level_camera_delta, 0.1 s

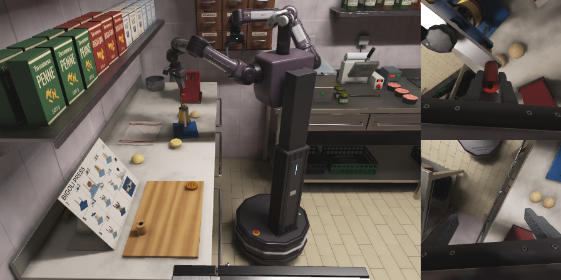R 146 543 1980, 0 100 0, -90 0 -45, 110. L -198 691 1835, 18 97 17, -72 1 70, 24. Base. Camera 973, -1 51 86, 100 2 0

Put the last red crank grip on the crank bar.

R500500500500500500500 L500500500500500500514 B500500500
